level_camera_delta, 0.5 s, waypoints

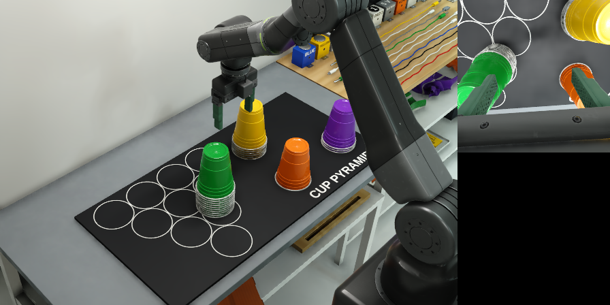R 33 923 1227, 0 100 0, 71 0 70, 95. Base. Camera 1143, 1 65 76, 100 -2 0

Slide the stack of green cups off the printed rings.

R457497397499500500500
